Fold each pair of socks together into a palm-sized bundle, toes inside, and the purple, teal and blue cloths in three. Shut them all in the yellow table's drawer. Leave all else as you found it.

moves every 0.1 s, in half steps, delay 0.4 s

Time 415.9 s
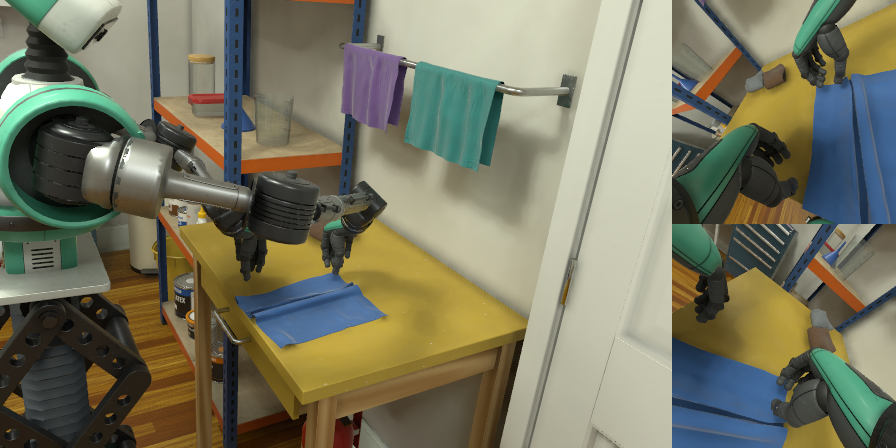C522 R512649553499600500461499592020t515529625i521564625m504564625r487565622l472567609e489581458 L467651537501600501473501404028t515474624i521431625m504431625r488431622l472429609e413597585

R499518506 L501518492500490500500
R498516502 L499520496500494500500
R500518500 L500518500
R500520500 L500520500500498500500
R498520500 L500520500500498500500
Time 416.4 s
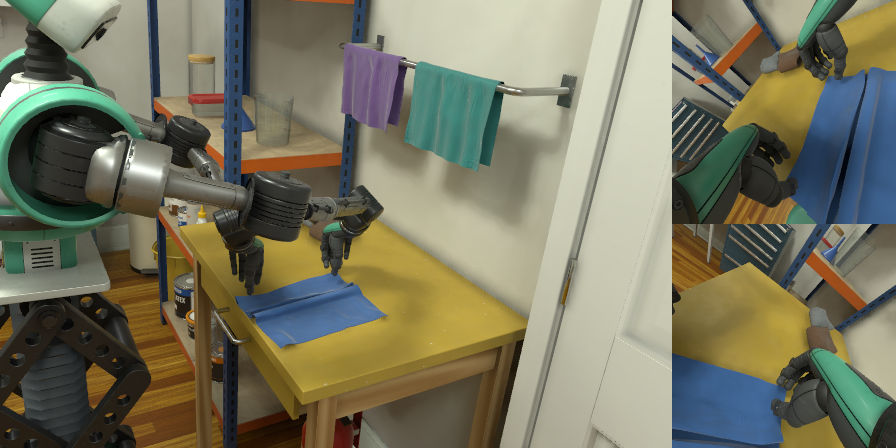C522 R511653560499600502463498593020t515529625i521564625m504564625r487565622l472567609e486584467 L468655532500600502495502400028t515474624i521431625m504431625r488431622l472429609e423591575

R500518500 L500518500500498500500
R500514500 L500512500
L498508500
hold
R500506500
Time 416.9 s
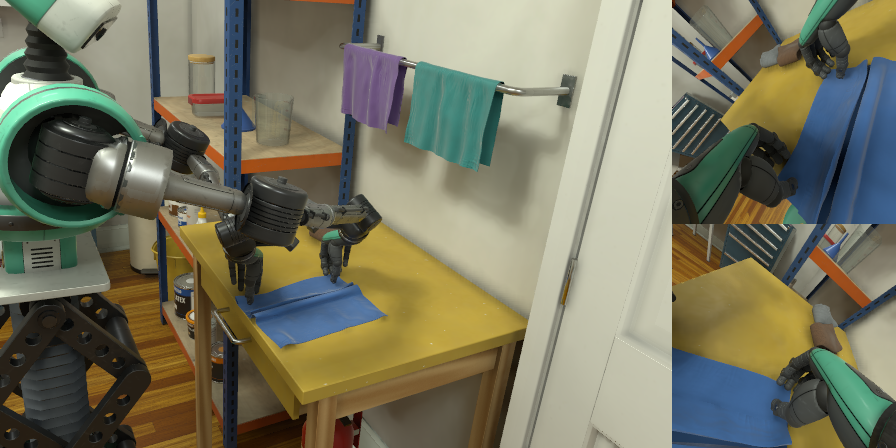C522 R511659560499600502463498593020t515529625i521564625m504564625r487565622l472567609e484587469 L468661531500600502499502400028t515474624i521431625m504431625r488431622l472429609e423594573

L500508502t500502500
Lt500502501
R500502498t499499499 L498506502500500502500
R500496498 L498504502r500502500l500502500
R500490502t500493499i500506500m500505500r500505500l500506500 Lt500496500i500503500m500501500r500506500l500506500
R499486504t500492500i500507500m500506500r500506500l500507500 L500504500500500500500t500492498i500505499m500503499
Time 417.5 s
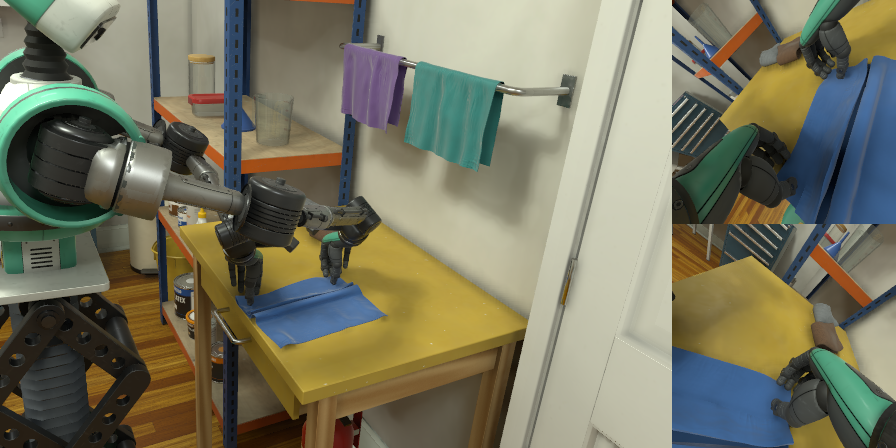C522 R511659560500600502463498593020t515530625i521564625m504564625r487565622l472567609e483588470 L468661531501600502499502400027t515474624i521431625m504431625r488431622l472429609e423595573

R497488507t500494500 Lt501494499m500502500r500505500l500505500
R497492509 Lt501497499i500502500m500502500r500503500
R497496509 Lt500501500
R499500504 Ll500501500
R500504500 Li500499500r500501500
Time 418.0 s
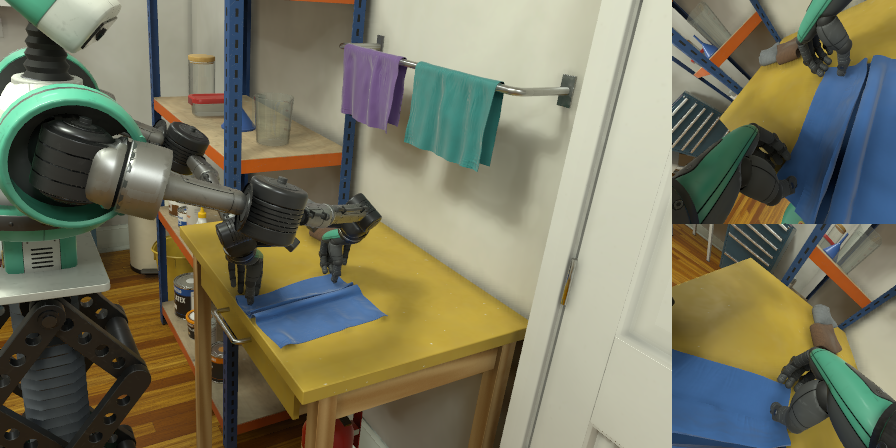C522 R511658560499600502463498593031t515523624i521569625m504569625r487570622l472572610e484587469 L468661531500600501499501400021t515470624i521435625m504433625r488436622l472434609e423595573

R500510500 Lt500501501l501501500
R500512500 Lt500502501
R498514500498502500500
R500510500 Ll500501500
R500506500
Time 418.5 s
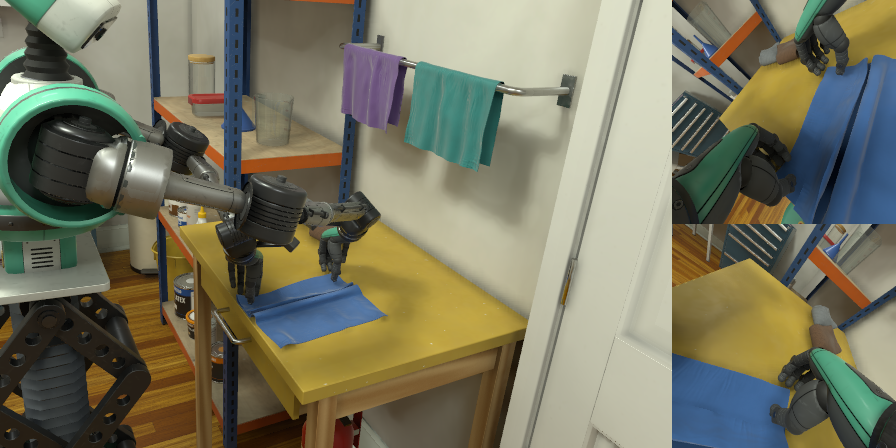C522 R511658562499600502463498593034t514522624i521571625m504570625r487571622l472574609e484587470 L468661531500600501499501400019t515470623i521436625m504434625r488439622l472436609e422595573

Rt501503500i500499500m500499500r500496500l500495500e502494502
Rt501508499i500497499m500498499r500495500
Rt502513498i499494499m500497499
Rm500497499l500498500
Rt501507499i500497500r500498500l500498500
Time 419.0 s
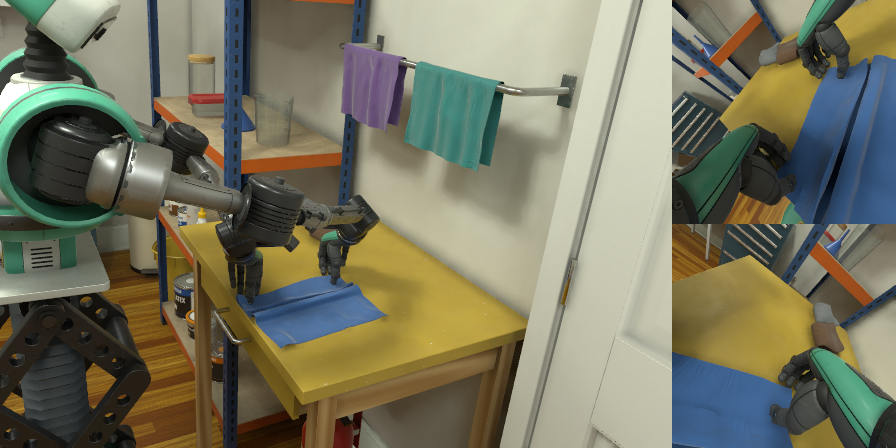C522 R510660562499600501463499593034t514522624i521571625m504570625r487571622l472573609e483588471 L468661531500600501499501400020t515470624i521435625m504434625r488439622l473438609e422595573

Rt500501500m500498500r500497500l500497500
Rt499498501i500500501l501497500
Rm500499501
R502502498t499496501i500501500m500500501r500501500l500501500 Lr500498500l500498500
Rt499495502m500502501r500502500 L500504498t500501500i500499500m500499500r500497500l500497500
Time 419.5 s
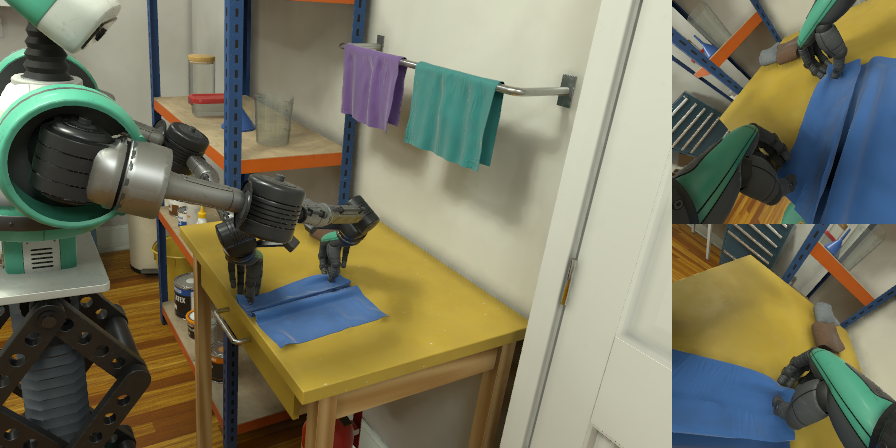C522 R510660562499600501463499593018t516533622i521566624m504567624r487566622l472568610e483587471 L468661531500600501499501400020t515470624i521435625m504434625r488439622l473438609e423595573

R503502495t500501500i500497499m500500499r500498500l500498500 Lt500494499i500503500m500501500r500500499l500499500
R503504495t500508498i500494499m500498499 L499504496t501488497i500506498m500503499r500501500
R503504493t501512496i500492498m500496498 Lt501485496i499508498m500504499
L500504498i499507498m500504499r500502500l500502500
R502502498t501508498i500495499m500497500 L500502498
R502500498 L499500496t500497499i500503500m500503500r500502500l500503500
R501500496r500499500l500499500 L499500496i500503500r500502500
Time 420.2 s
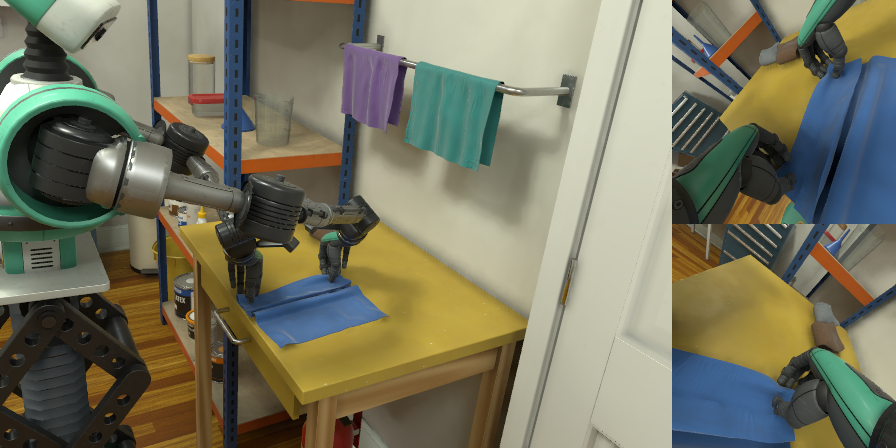C522 R511660561499600501463499593017t516534623i521565624m504566624r487563622l473565610e483587471 L468661531500600501499501400014t515465623i521437625m504435625r488438621l473436609e423595573

R501500496t500505499i499494499m500497500r500498500l500498500 L499500496t500497500m500502500r500502500
Rt500504499r500497500l500497500 L499502496i500504499m500502500r500502500l500502500
R504500497t500504499i500495499m500497499 L499502496t501496499i500504499m500502500r500502500l500502500
R503500495t500505499r500497500l500498500 L499502496t501496499i500505499m500502500r500503500l500502500
Ri500495499m500497500l500498500 L499502496i500506499m500502500l500502500
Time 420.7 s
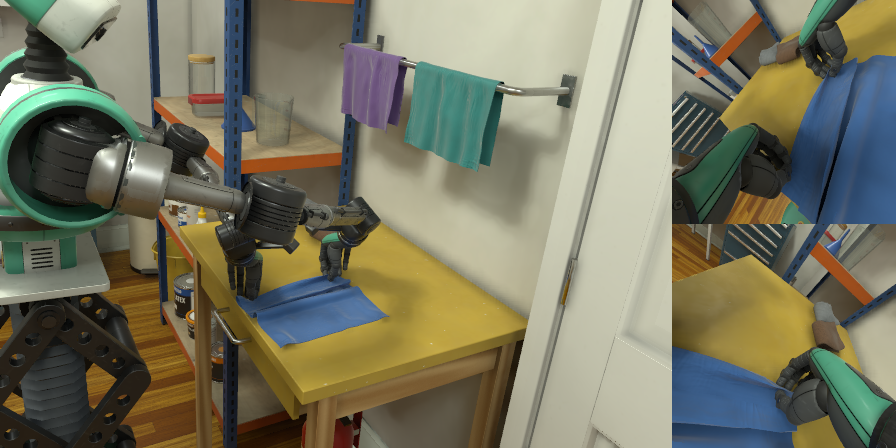C522 R511660560499600501463499593006t516542621i521561624m504563624r487562622l473564610e484587470 L468662530500600501499501400000t516454620i520442624m504440624r488440621l473439609e423595572

R502502498m500497500 Lt500496498i500506498r500502500l500502500
Rt500506498i499494498r500499500l500498500 Lt499511504i500497501m500498501l500501500
Ri500493498m500496499r500498500 Lt499506504i500502501m500502501r500505500l500505500
Rt500507498l500498500 Ll500505500
Ri500493498 Lt500499502i500503501m500504501r500505500l500505500
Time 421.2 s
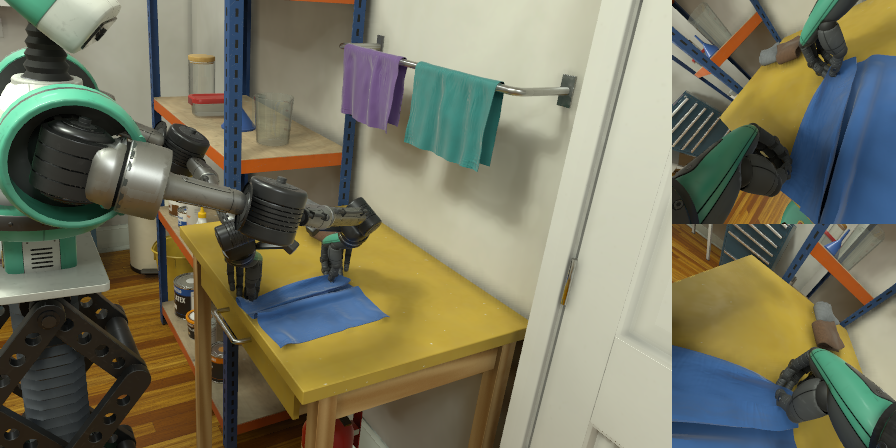C522 R511660559499600501463499593001t516544621i521558624m504561624r487557622l473560610e484587469 L468661529500600502499502400000t516453620i521443624m504443624r488444621l472442609e423595572

Rt500508497i499493498r500499500 Lt500497501i500505500m500504500r500505500l500505500
Ri499492498m500496499r500499500l500499500 Lt500496500i500506499m500505500
Lt500496500i500507499m500505500
Rr500499500 Li500507498m500505500
Rt501509496m500496498l500499500 Lm500503499
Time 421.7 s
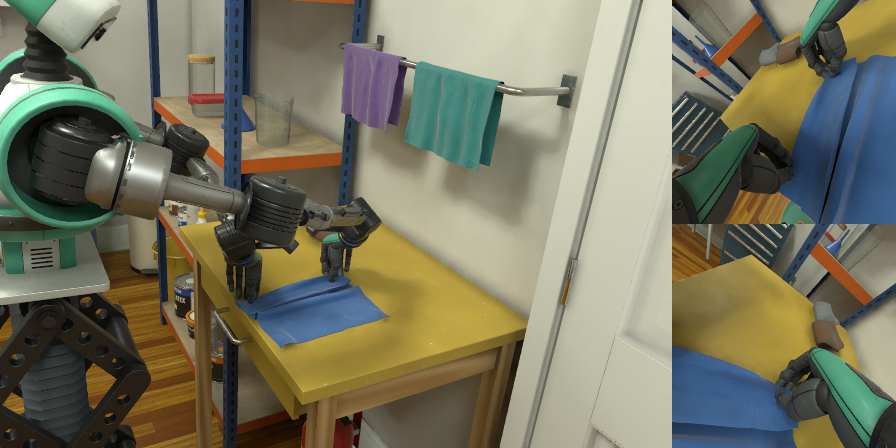C522 R511660559499600501463499593000t516544622i521558625m504559625r487555622l472557610e484587469 L468661529501600502499502400000t515458624i521444626m504445625r488449622l472447609e423595572

Ri500492497r500499500 Lt501490497i499508497m500504498
Lt501483494i498511496m500505497
L500500500t502480492i498514495m501506497
Rm500496499 L500492500i498513495
L500486502496500501500t502490496i499507497m500500499r499495501l499495501
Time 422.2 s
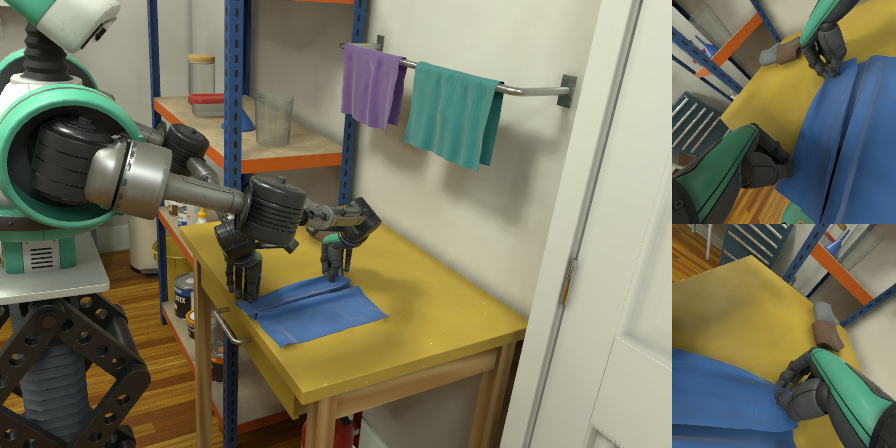C522 R511660559499600501463499593000t516543622i521557625m504558625r487554622l472556610e484587469 L468661529500600501499501400000t515456625i522447626m504450626r488453622l472451609e423595572

L500484502494500501500t501509500i500492500m499487501r499484501l498487501
L501490508494500501500t501520500i501482501m500483501r499478501l500475500
L502494514494500499500t501521500i501482500m499481500r500479500l501481499
L502498512t500518500i500485499m501486500r501489499l501490499
L501498506498500500500i499493499r501494499l501495499
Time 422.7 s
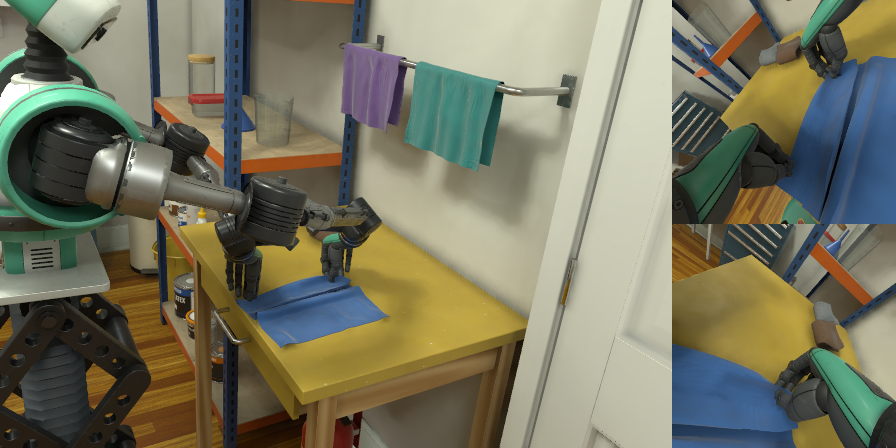C522 R512660559499600501463499593000t517543622i522557625m504558625r487553622l472556610e484587469 L468659529500600500499500400000t514455625i521449626m504450625r487451622l472449610e423595572

R500502498 Lr501498499
hold
hold
hold
L500502500
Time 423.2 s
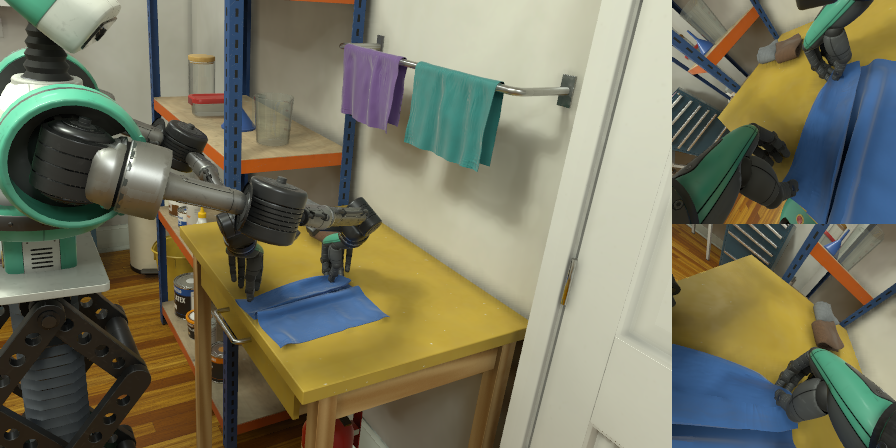C522 R512660559499600501463499593000t517543622i522557625m504558625r487553622l472556610e484587469 L468658531500600496499496400033t515477625i521429626m504428626r487428622l472428609e421594576

Le502494500
L500508498
L500512500
L500518500
L500516500
L500510500
hold
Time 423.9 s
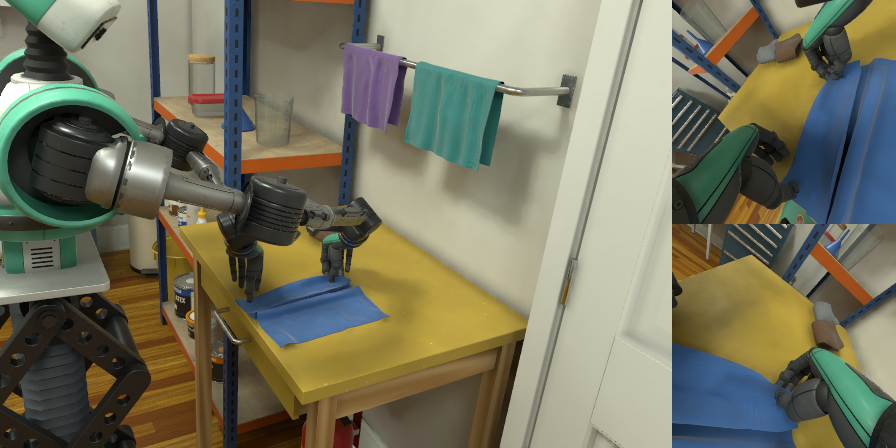C522 R512660559499600501463499593000t517543622i522557625m504558625r487553622l472556610e484587469 L468659531500600496499496400036t515478625i521428626m504427626r488427621l472425609e422593576

hold
Lm499500500
L500506498t501497500i500501500m500501500r500505500l500505500
Lt501492499i500503500m500502500r500506500l500507500
L499506496t501487497i500506499m500503499r500506500l500506500
L499506494t501483496i500509498m500504499
Lt501489497r500502500l500502500
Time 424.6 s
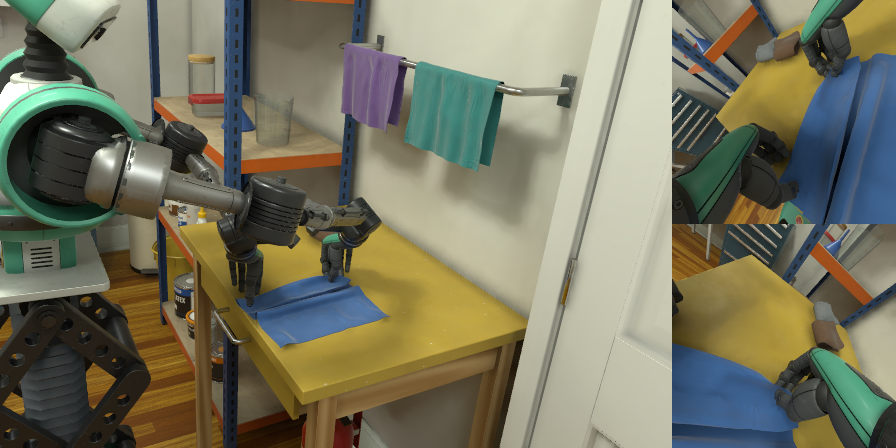C522 R511660559499600501463499593000t517543622i522557625m504557625r487553622l472556610e484587469 L468661531500600497499497400036t515479625i521428625m504428625r488427621l472425609e421594575

L499504494t501491497i500508498m500504499r500502500
L499504494t501494499m500504500r500502500l500502500
L501502494r500502500l500502500
L501502494i500502500m500503500r500502500l500502500
Lt500497499i500503500m500503500r500503500l500503500
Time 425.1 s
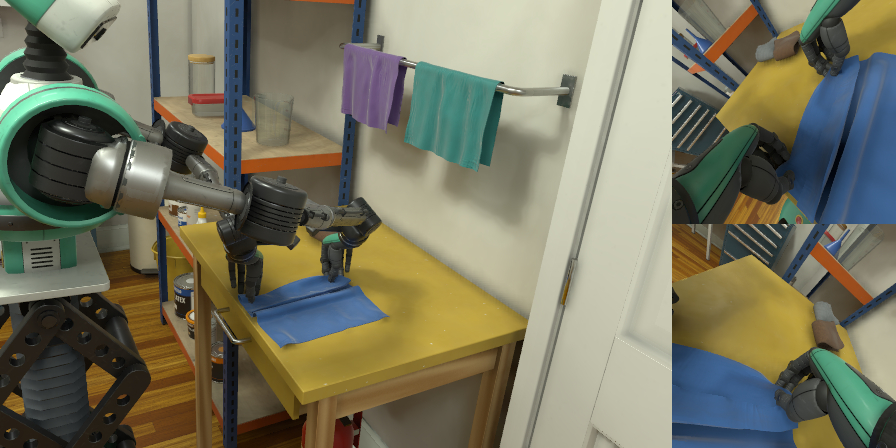C522 R511660559499600501463499593000t517543622i522557625m504557625r487553622l472556610e484587469 L468662531500600497499497400014t516463621i521435624m504432624r488434621l472432609e422595575

L499502494i500504500
Lt500497499m500503500r500503500l501503500
L499502496i500503500
L499502496t500497500i500503500m500502500r500502500l500502500
L501502494i500504499m500502500r500502500l500502500
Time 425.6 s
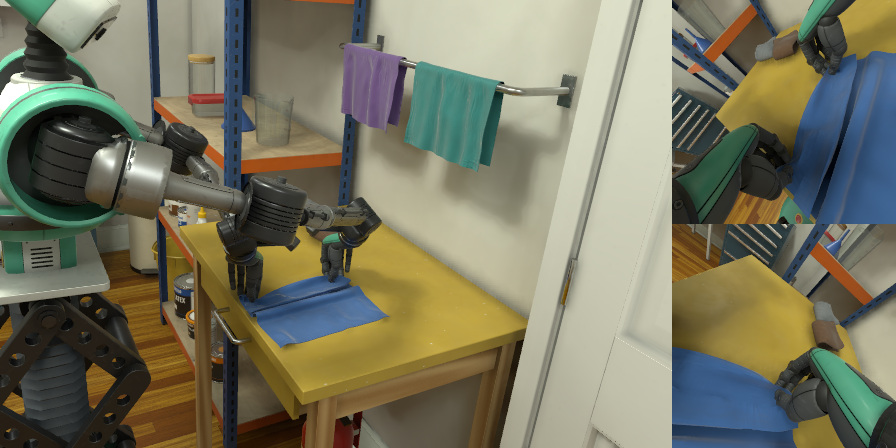C522 R511660559499600501463499593000t517543622i522557625m504557625r487553622l472556610e484587469 L468662529500600496499496400004t517457620i521440623m504436624r488437621l472435609e422595574

L501502494t500497499
Lt500496499i500505499m500502500r500502500l500502500
Lm500502500r500502500l500502500
hold
L500504498t500496499i499506499m500502500r500502500l500502500
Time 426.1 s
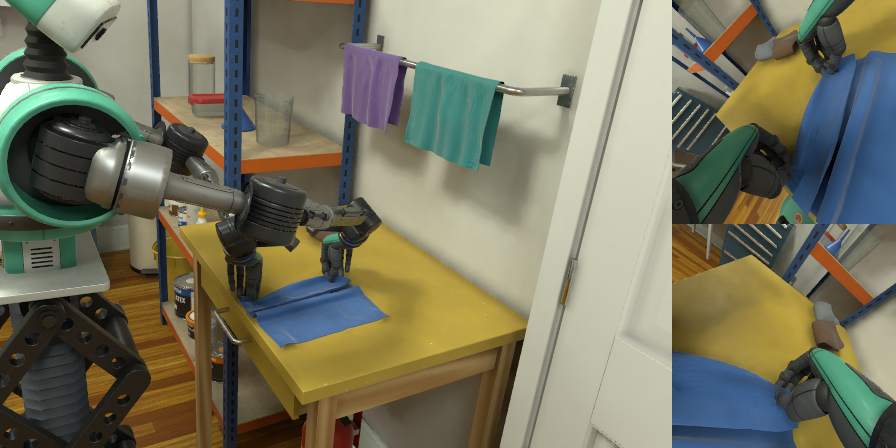C522 R511660559499600501463499593000t517543622i522557625m504557625r487553622l472556610e484587469 L468662529500600496499496400000t517455620i521441624m504440624r488440621l472439609e422595573

Lt500495498
Li499507498m500502500r500502500
Lt500494498l500502500
Lm500502499
Lr500501500
R500498500 L497500496i500508498
R500492498500500498500 L499492496500502500500
R502478498 L500478498502504500500t500494498
R501462496498502500500 L502462500504506501500m500502500r500501500l500501500
R501452494498504500500t500510497 L502452500506508501500e513470506
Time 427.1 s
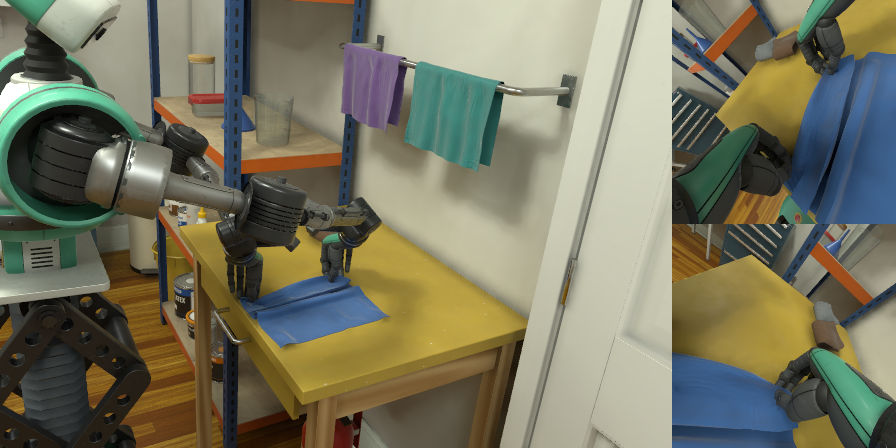C522 R511660559499600501463499593000t517543622i522557625m504557625r487553622l472556610e484587469 L469661528500600497499497400000t516453621i520442625m504443624r488445621l472444609e422595573

R503448491500506500500l500499500 L502448500506510499500t501494498m500503500e517456507
R505448491500508500500r500499500 L502446502506512499500i500507497r500501500l500501500e516450510
R506446489502508500500i499491497m500498499 L500446502504514499500t501493497e512448510
R508448487502508502500t500510496l500499500 L499446504502514502500i499508497r500501500l500501500e508450513
R510448484502510502500 L499446506502514502500e504452514
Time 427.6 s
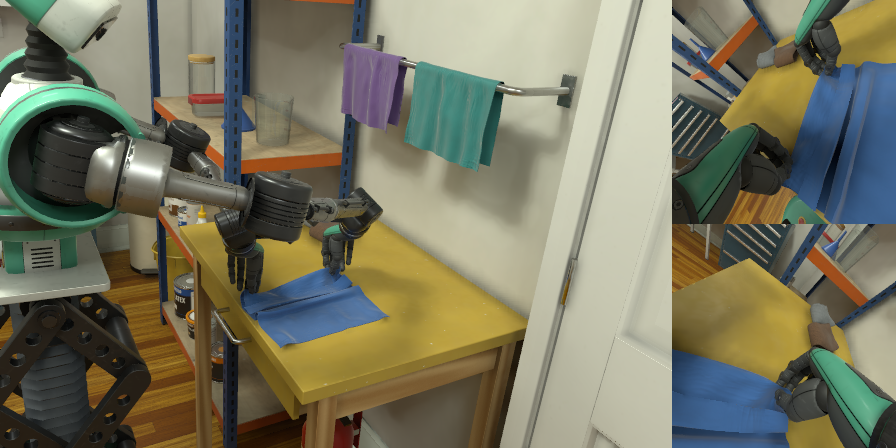C522 R512653558500600500465500594000t516543622i522557625m504555624r487553622l472556610e487583465 L469655528500600499495499400000t516453621i521444625m504444624r488446621l472444609e424592573

R512446484502512502500r500499500 L499448506504514499500e502450514
R513448482504512501500 L499450508504516499500e502442514
R513452480504512501500 L497452509504518499500e500436514
R513452480504514501500 L498452510504518499500e496432515
R511450480504516501500 L498452512502520500500e490430516
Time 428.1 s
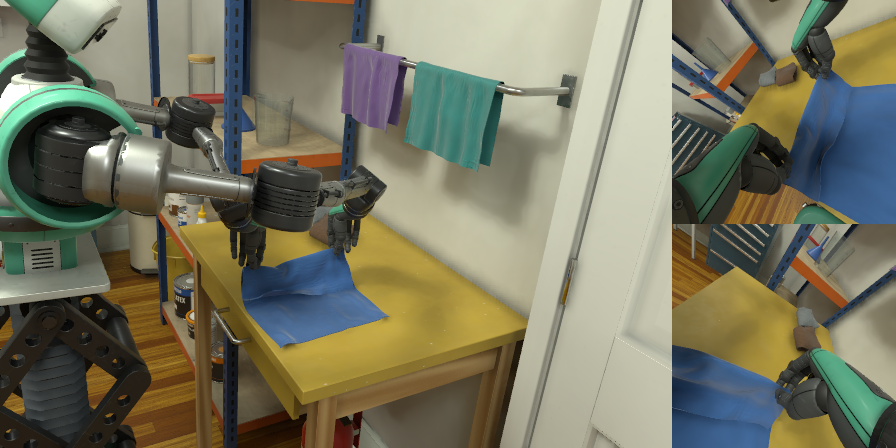C522 R514640555500600501472499596000t516544622i521557625m504555624r487553622l472554610e490575457 L469641529500600502483502401000t515452621i521444625m504444625r488447621l472446609e427579577

R509454476504516501500 L496454517502522500500e484428517
R508454474504518501500 L495454521504524499500e477426522
R506456471502522502500 L494454525504526499500
R503456469502524500500 L492456529504528499500e460440532
R501456467504526499500 L493456533504530497500e451442538
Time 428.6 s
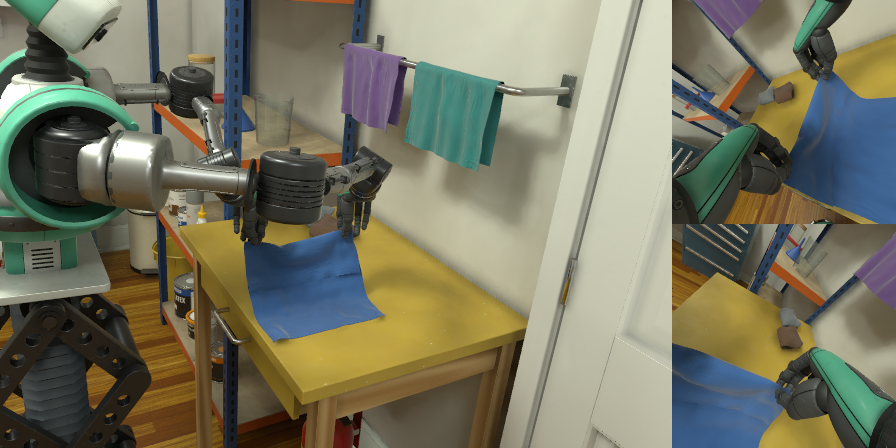C522 R517627550499600505484495599000t516544622i521557625m504555624r487552622l472554610e492569448 L469628532502600505468506406000t515452621i521444625m504444625r488448621l472446609e426562580

R499458468504528499500 L496458537504532497500
R497462466502528502500 L496462537504532497500
R496464470502528500500e489464457 L497464537504532497500
R494468473502528500500e486462462 L499468535502530498500
R492472473504528499500 L501472532502530498500e438504544
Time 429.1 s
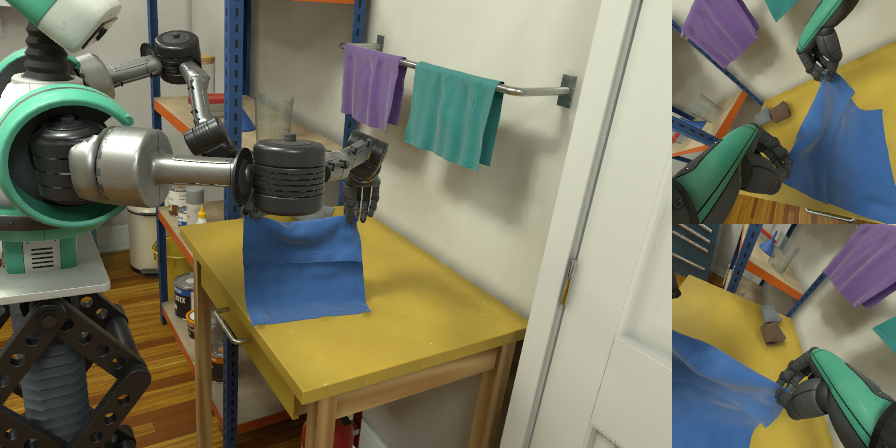C522 R518615543501600509504491599000t516544622i521557625m504555624r487552622l472554610e492561436 L468616539505600508446509416000t515452621i521444625m504444625r488448621l472446609e417545588

R488474475502528500500 L503474532502530498500
R484474476502528500500 L506476529502530498500
R480480475502528500500 L508480529502528498500
R478480473502528500500 L511480531502528498500
R473482472502530500500 L513480532502530498500
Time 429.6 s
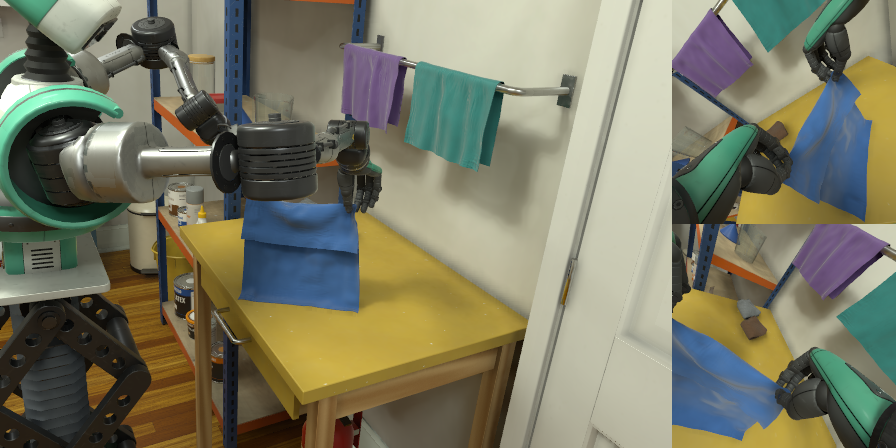C522 R517607535504599512530488595000t516544622i521557625m504555624r487552622l472554610e489552425 L467608548509599508425512435000t515452621i521444625m504444625r488448621l472446609e401542600

R471482472502530500500 L515482532501530496500
R468484473500530498500 L517484532501528496500
R464486473500530498500 L517486532501528496500
R464488473502530500500 L519488530500528498500
R468490477502526500500 L518492526500524498500
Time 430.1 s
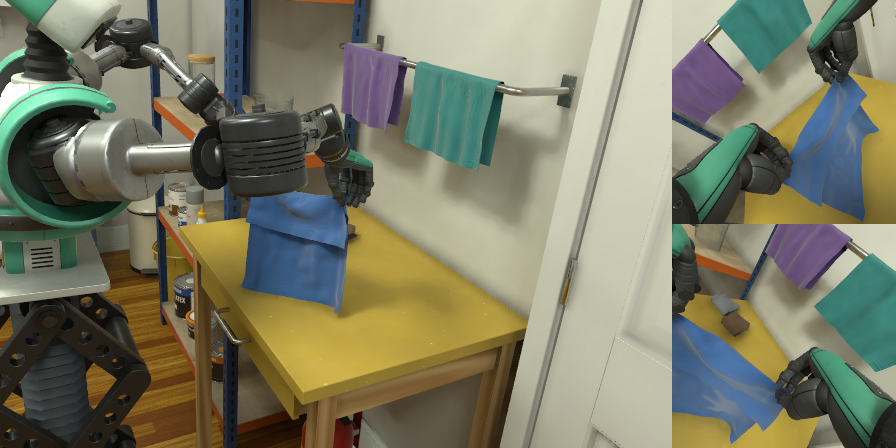C522 R512601528508599513553485584000t516544622i521557625m504555624r487552622l472554610e486549417 L470602556513599506410514458000t515452621i521444625m504444625r488448621l472446609e386544607

R475494484500518500500 L515494518500518498500
R484498490500510500500 L510498513500512498500
hold
R498500498498502500500
hold
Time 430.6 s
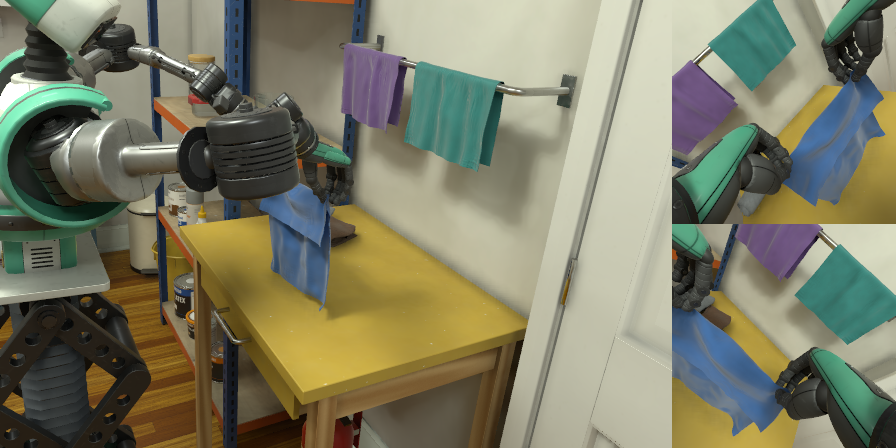C522 R504598521512599512571483568000t516544622i521557625m504555624r487552622l472554610e484548413 L474599563516599503404517480000t515452621i521444625m504444625r488448621l472446609e375548610

hold
hold
hold
hold
hold
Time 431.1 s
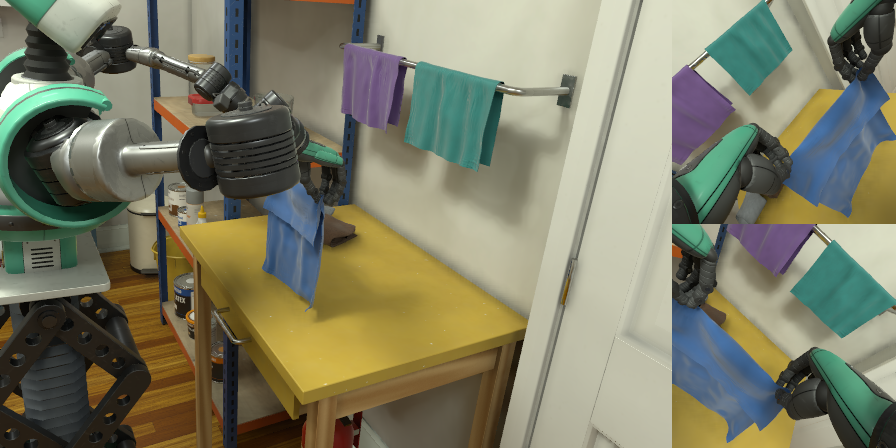C522 R502597519513599511576483563000t516544622i521557625m504555624r487552622l472554610e484547413 L476599565518598502402518487000t515452621i521444625m504444625r488448621l472446609e374549611

hold
hold
hold
hold
hold
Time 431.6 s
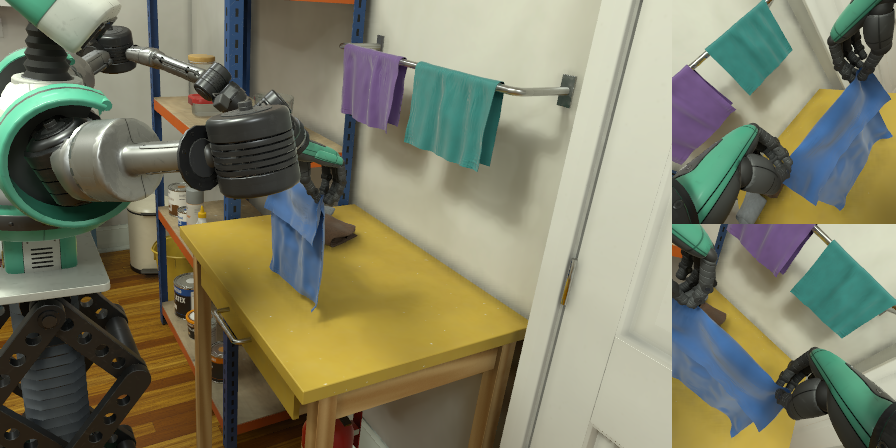C522 R502597520513599511576483563000t516544622i521557625m504555624r487552622l472554610e484547413 L476599565518598502403518487000t515452621i521444625m504444625r488448621l472446609e374549611

hold
hold
hold
hold
hold
